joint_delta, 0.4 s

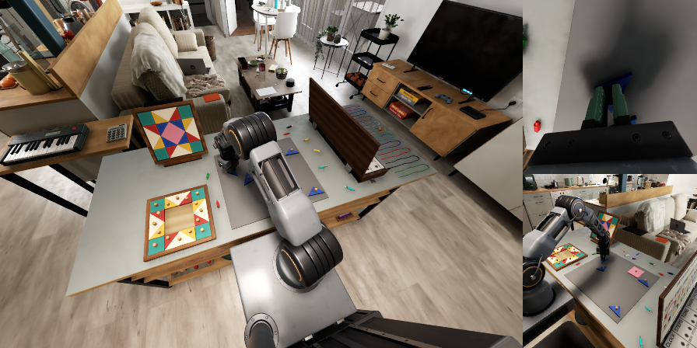R joints -11 53 85 0 42 -23, 574 103 31, 0 0 -100, 57 -82 0, 12. Torso joints 518. Base. Camera 9 142 736, 55 -20 -81, -34 -94 0

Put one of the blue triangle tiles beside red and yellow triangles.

R471427543500528495488
